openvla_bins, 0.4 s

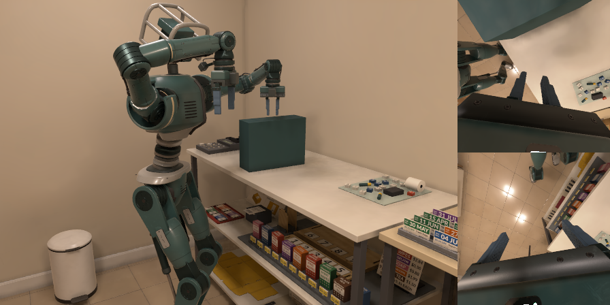R -13 -145 1248, 2 97 24, 36 -23 90, 110. L 202 -184 1765, 2 97 24, 98 2 -19, 30. Base. Camera 562, -2 -97 -24

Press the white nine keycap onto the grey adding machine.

128 128 128 128 128 128 255 128 128 128 128 128 128 70 215 73 128
